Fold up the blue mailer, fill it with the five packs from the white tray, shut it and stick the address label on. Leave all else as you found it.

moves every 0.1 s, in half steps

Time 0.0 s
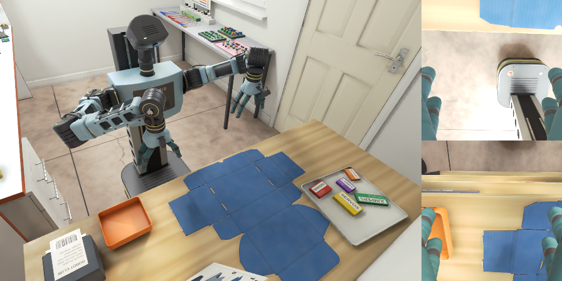C541 R464649391500600500583500556112t519434631i519566631m481566631r481434631e396627398 L546637457500600500417500444111t519566631i519434631m481434631r481566631e549616526

R499500501 L499498501
R499496501 L499496501
R499488501e503490500 L499488501e500490497
R499476501e500476500 L499476501e500476497
R499462501e500462500 L497462503e500462497
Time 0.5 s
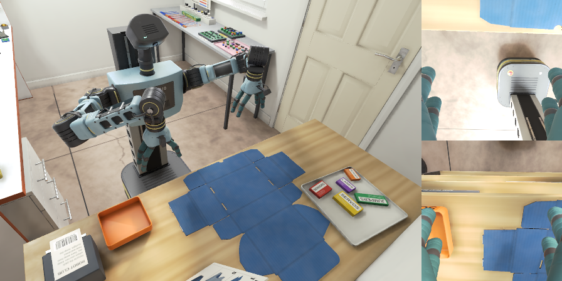C541 R464647391500600500583500556112t519434631i519566631m481566631r481434631e396625398 L547636457500600500417500444111t519566631i519434631m481434631r481566631e549615525

R497450503e503454500 L497450503e500452497
R499438501e504446502 L497438500e499444496
R499432501e504440502 L497432500e497440494
R497436500e504440502 L497436500e497440494
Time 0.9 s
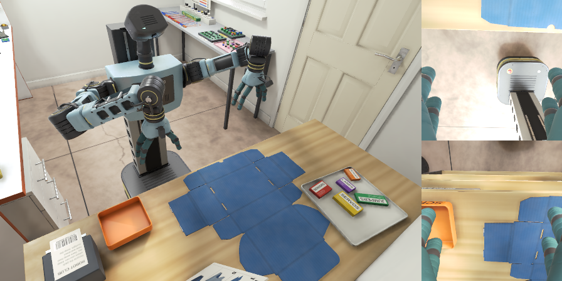C541 R464637391500600500583500556112t519434631i519566631m481566631r481434631e396616398 L546626457500600500417500444111t519566631i519434631m481434631r481566631e549606525

R497442500e501444501 L499440501e499444496
R497444500e503446500 L499444501e500446497
R499444501e503446500 L499444501e500446497
R497446503e501448499 L499446501e501446499
